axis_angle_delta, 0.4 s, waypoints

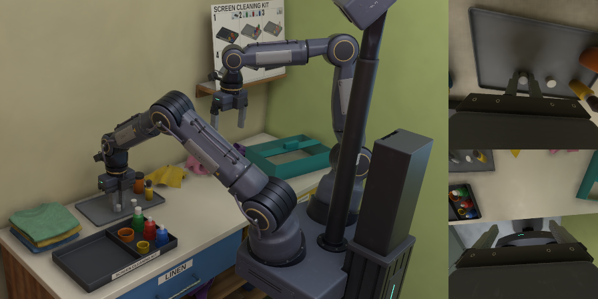R 377 28 292, 0 0 -100, 0 -100 0, 110. L 582 301 21, 0 0 -100, 1 -100 0, 21. Base. Camera -549 1070 854, 61 -68 -41, -72 -69 7

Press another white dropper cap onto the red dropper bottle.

right position: 0.0 0.0 0.0; rotation: 0.40 -0.92 0.01 0.1
left position: -1.0 0.1 4.6; rotation: 0.90 -0.16 -0.41 0.1; gripper: 0.0
base: 0.0 0.0 0.0
